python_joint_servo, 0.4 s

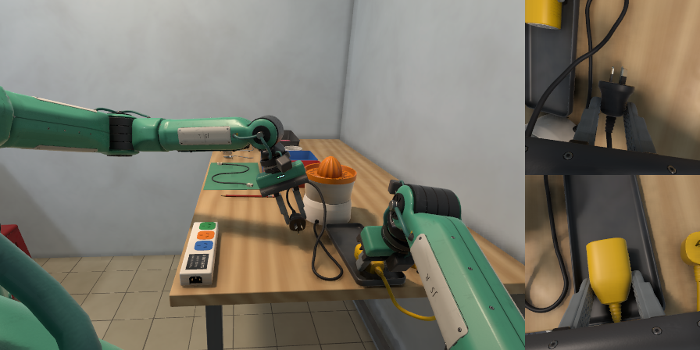R joints 46 28 -46 92 -123 74 -10, 685 -103 25, 33 44 -84, 80 -60 0, 44. L joints 70 33 -74 93 -104 74 -75, 658 90 66, 18 -33 -93, -72 60 -35, 28. Torso joints 582. Camera 161 -339 388, 64 70 -32, 74 -67 2
right.servo_j([0.811, 0.494, -0.801, 1.609, -2.139, 1.292, -0.182])
right.gripper.move(0.044)
left.servo_j([1.224, 0.584, -1.286, 1.622, -1.821, 1.284, -1.315])
left.gripper.move(0.028)
torso.move(0.582)

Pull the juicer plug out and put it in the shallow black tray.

right.servo_j([0.811, 0.493, -0.801, 1.611, -2.145, 1.293, -0.172])
right.gripper.move(0.034)
left.servo_j([1.287, 0.339, -1.301, 1.272, -1.758, 1.295, -1.622])
left.gripper.move(0.000)
